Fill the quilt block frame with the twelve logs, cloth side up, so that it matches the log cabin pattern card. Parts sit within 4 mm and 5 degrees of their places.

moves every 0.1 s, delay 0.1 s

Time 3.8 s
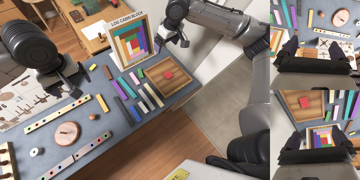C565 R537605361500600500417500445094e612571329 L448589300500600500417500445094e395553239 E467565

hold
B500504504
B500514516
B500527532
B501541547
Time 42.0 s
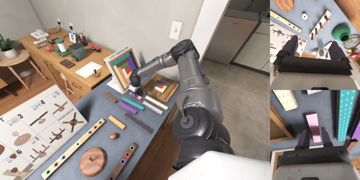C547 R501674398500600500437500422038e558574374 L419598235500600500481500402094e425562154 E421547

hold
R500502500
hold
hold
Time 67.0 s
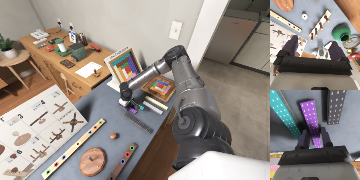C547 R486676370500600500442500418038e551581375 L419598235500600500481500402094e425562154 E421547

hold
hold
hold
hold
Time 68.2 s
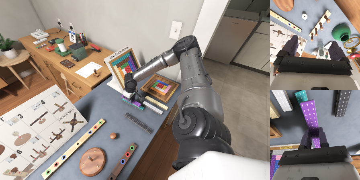C547 R495663377500600500442500418025e559569373 L419598235500600500481500402094e425562154 E421547

R549499542
R548500542
R549500542
R549500543
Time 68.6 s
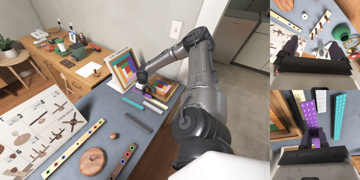C547 R512662392500600499441499419025e567559370 L419598235500600500481500402094e425562154 E421547

R549500543501501500500
R549499543
R549500542
R549501542
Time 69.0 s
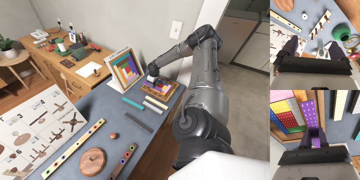C547 R535662412499600500441500420025e571557369 L419598235500600500481500402094e425562154 E421547

R547504541
R545507539
R539509533
R530510526500500499500
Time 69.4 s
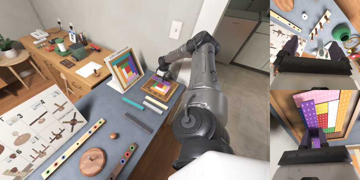C547 R554664429499600500441499420025e572563369 L419598235500600500481500402094e425562154 E421547

R520509517
R510507509
R504504504
hold
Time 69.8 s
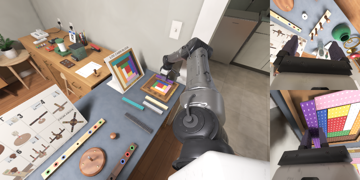C547 R561667435500600500441500420025e568570371 L419598235500600500481500402094e425562154 E421547

hold
hold
R501505500
R501509499
R499511498
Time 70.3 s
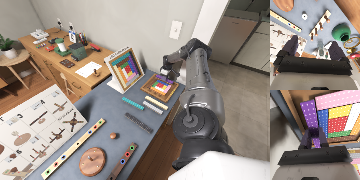C547 R561667435500600500441500420025e567571371 L419598235500600500481500402094e425562154 E421547

R499509498
R498507499
R499504500
R500502500
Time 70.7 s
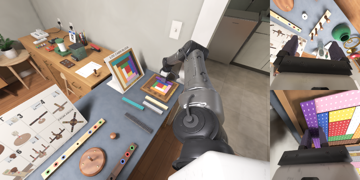C547 R561672435500600500441500420025e565573372 L419598235500600500481500402094e425562154 E421547

hold
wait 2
R500500500500500500513
hold
hold
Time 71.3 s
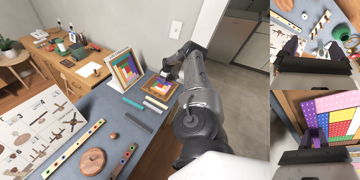C547 R561672435500600500441500420025e565574372 L419598235500600500481500402094e425562154 E421547

hold
hold
hold
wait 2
R497493493
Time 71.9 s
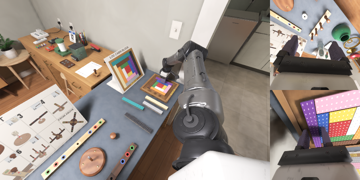C547 R561672435500600500441500420038e565574372 L419598235500600500481500402094e425562154 E421547

R493486485
R488482472
R481484460
R475489450
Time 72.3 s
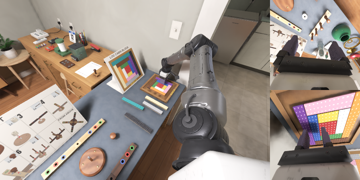C547 R557667426500600500441500420038e571566370 L419598235500600500481500402094e425562154 E421547

R473494444500501501500
R472498442
R473500441e497477496
R473502442
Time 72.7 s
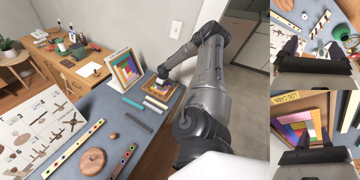C547 R546664404500600501440501420038e574552366 L419598235500600500481500402094e425562154 E421547

R473503442
R473506444
R476508449
R480510459
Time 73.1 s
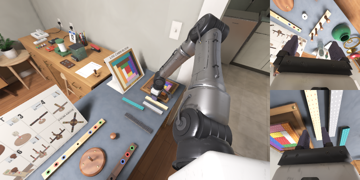C547 R536667381500600501440500420038e569547367 L419598235500600500481500402094e425562154 E421547

R486511469
R492508482
R496505491
hold
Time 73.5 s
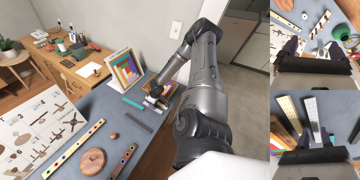C547 R530670370500600500440500420038e567550368 L419598235500600500481500402094e425562154 E421547

R500501499
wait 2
R500508501
R501515501500501500500
R501515500
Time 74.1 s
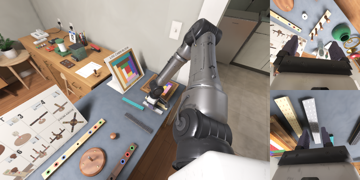C547 R530671369500600500440500420038e566552369 L419598235500600500481500402094e425562154 E421547

R500508499
R500503500
hold
hold
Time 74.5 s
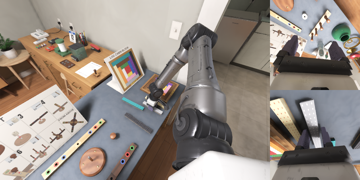C547 R530676369500600500439500421038e565556370 L419598235500600500481500402094e425562154 E421547

R500500500
R500500500500500500463
hold
hold
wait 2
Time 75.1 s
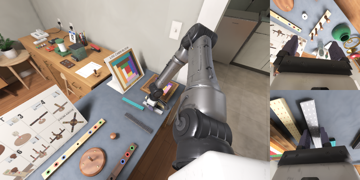C547 R530676369500600500439500421028e565556370 L419598235500600500481500402094e425562154 E421547

hold
R500498500
R500489500
R500479501e510484493
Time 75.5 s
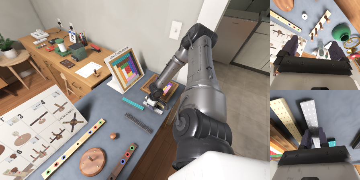C547 R530676369500600500439500421025e565555370 L419598235500600500481500402094e425562154 E421547

R504474504500504500500e511478491
R509474508500510500500
R517480517500519500500
R524487524500528500500
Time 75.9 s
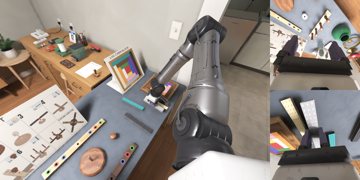C547 R532668370500600500436500423025e569547367 L419598235500600500481500402094e425562154 E421547

R531494530500534500500
R534498533500538500500
R535499534500539500500
R535500534500539500500
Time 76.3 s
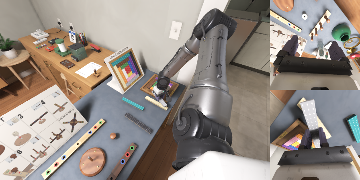C547 R544663382500600500408500462025e572542364 L419599235500600500481500402094e425563154 E421547

R535501534500539500500
R534502533500539500500
R533505532500538500500
R530508530500534500500
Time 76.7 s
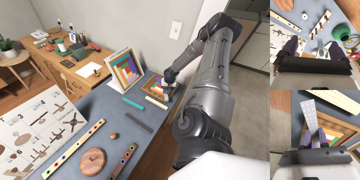C547 R558663396500600500401500517025e578545363 L419599235500600500481500402094e425563154 E421547

R524510524501527499500
R518509518501520499500
R511508510500512500500
R506505505500506500500
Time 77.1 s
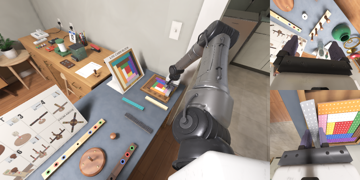C547 R568667407500600500416500555025e579552364 L419599235500600500481500402094e425563154 E421547

hold
hold
R499500500500500500500
hold
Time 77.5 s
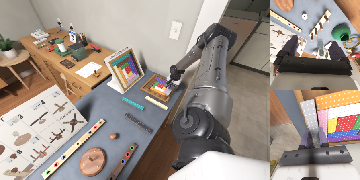C547 R570668408500600500419500559025e579553364 L419599235500600500481500402094e425563154 E421547

R500501500
R500504500
R499509500
R499510500
R499508501
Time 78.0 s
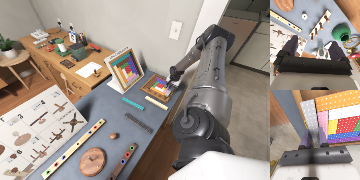C547 R570671408500600500419500559025e578555365 L419599235500600500481500402094e425563154 E421547

R499506501
R499505501
hold
hold
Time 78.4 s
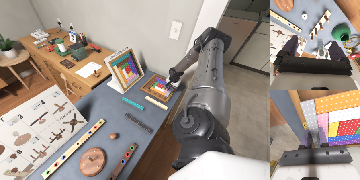C547 R569673408500600500419500559025e577557366 L419599235500600500481500402094e425563154 E421547

hold
R500500500500501500513
hold
hold
hold
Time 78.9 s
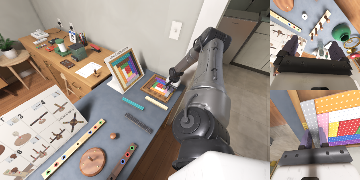C547 R569673408500600500420500560029e577557366 L419599235500600500481500402094e425563154 E421547

hold
hold
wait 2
R497492497500495500500
R493485494500489500500
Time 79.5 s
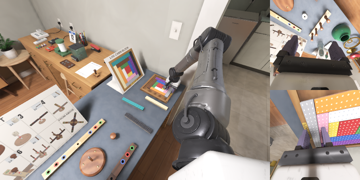C547 R569673408500600500420500560038e577557366 L419599235500600500481500402094e425563154 E421547

R487482488500480500500
R481485482500472500500
R476490478500466500500
R473494477500462500500
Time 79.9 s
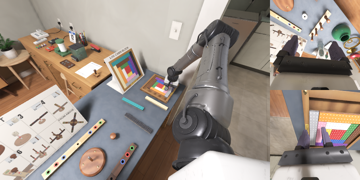C547 R563666402500600501405500531038e579551364 L419599235500600500481500402094e425563154 E421547

R472498476499460500500
R473499475499460500500
R473501475500461500500
R473502476500461500500
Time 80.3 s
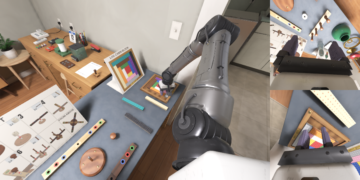C547 R552665392500600500403500475038e577547364 L419599235500600500481500402094e425563154 E421547

R473505477499463500500e494504504
R475507478499466500500e495507504
R480508482500472501500
R486508487500479500500
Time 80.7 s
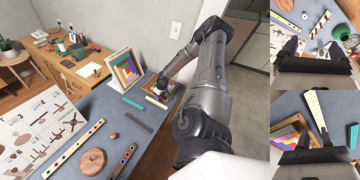C547 R542667384500600500424500435038e574548365 L419598235500600500481500402094e425562154 E421547

R492506493500488500500
R496505496500494500500
R499502499
hold
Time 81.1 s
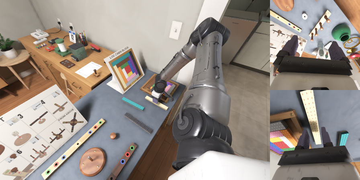C547 R538669380500600500440500420038e572550367 L419598235500600500481500402094e425562154 E421547

hold
R500500500
R500502500
R500509500
R501517500
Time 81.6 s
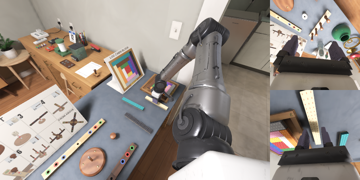C547 R538670380500600500440500420038e572550367 L419598235500600500481500402094e425562154 E421547

R500516500
R500510500
R500505500
hold
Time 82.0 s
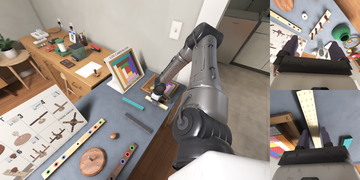C547 R538676380500600500440500420038e569554369 L419598235500600500481500402094e425562154 E421547

R500500500
hold
R500499500500500500463
R500500500
hold
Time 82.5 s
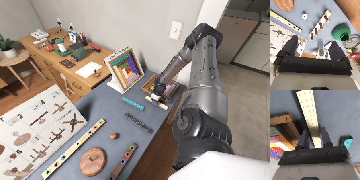C547 R538676380500600500440500420038e569555369 L419598235500600500481500402094e425562154 E421547

hold
hold
hold
R500498500
R500489500
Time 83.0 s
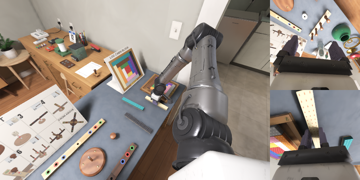C547 R538676380500600500440500420025e569555369 L419598235500600500481500402094e425562154 E421547

R500479502
R501474515
R502476529
R504489543
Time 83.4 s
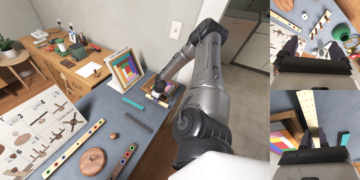C547 R538669382500600500440500420025e571550367 L419598235500600500481500402094e425562154 E421547

R504502548
R502507536
R501505520
R501503508
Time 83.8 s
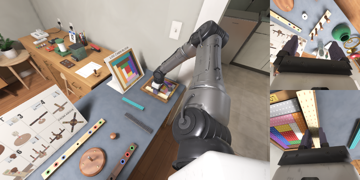C547 R540667399500600500440500420025e573553367 L419598235500600500481500402094e425562154 E421547

hold
hold
hold
R499505500
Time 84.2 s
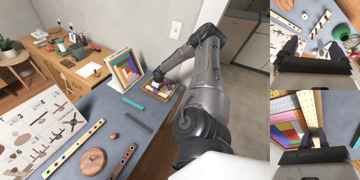C547 R540668401500600500440500420025e572554368 L419598235500600500481500402094e425562154 E421547

R499509500
R500511500
R502509501
R502506502
